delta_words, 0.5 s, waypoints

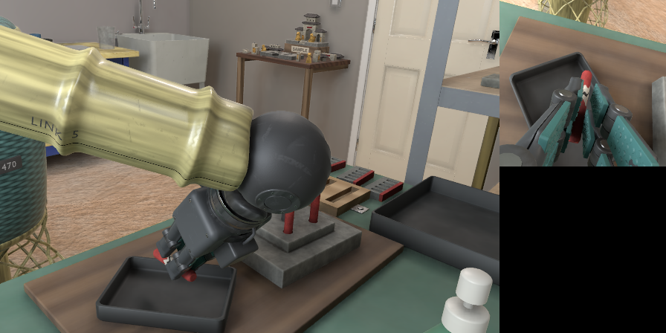R -71 299 472, -45 73 51, 75 0 66, 12. Camera 387, 2 36 93, 100 -5 0

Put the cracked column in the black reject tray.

R down 11 tipaway 1 tipleft 1 close 12
